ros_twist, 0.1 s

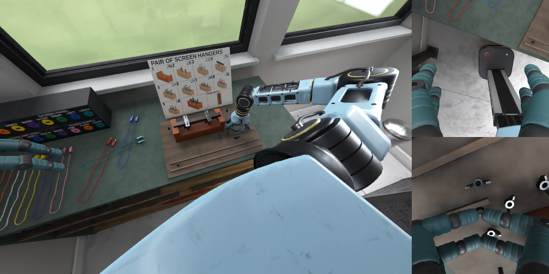R 350 -419 29, 0 0 -100, 63 78 0, 1, tips 19 -9 108, 19 9 109, -19 6 108, -19 -6 108. L 361 198 379, 0 0 -100, 0 -100 0, 112, tips 19 66 131, 19 -66 131, -19 -66 131, -19 66 131. Base. Head -36 58. Camera 108 -42 629, 42 -31 -85, -59 -81 0

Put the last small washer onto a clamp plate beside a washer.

right_twist: {linear: {x: 0.009, y: 0.016, z: 0.229}, angular: {x: 0.00, y: 0.00, z: 0.00}}
right_gripper: {position: 0.000}
right_thumb: {thumb_x: 0.000, thumb_y: 0.000, thumb_z: 0.000}
right_index: {index_x: 0.000, index_y: 0.000, index_z: 0.000}
right_middle: {middle_x: 0.000, middle_y: 0.000, middle_z: 0.000}
right_ring: {ring_x: 0.000, ring_y: 0.000, ring_z: 0.000}
left_twist: {linear: {x: -0.004, y: 0.001, z: 0.001}, angular: {x: 0.00, y: 0.00, z: 0.00}}
left_gripper: {position: 0.112}
left_thumb: {thumb_x: 0.000, thumb_y: 0.000, thumb_z: 0.000}
left_index: {index_x: 0.000, index_y: 0.000, index_z: 0.000}
left_middle: {middle_x: 0.000, middle_y: 0.000, middle_z: 0.000}
left_ring: {ring_x: 0.000, ring_y: 0.000, ring_z: 0.000}
cmd_vel: {linear: {x: 0.000, y: 0.000}, angular: {z: 0.00}}
head: {pan: 0.00, tilt: 0.00}
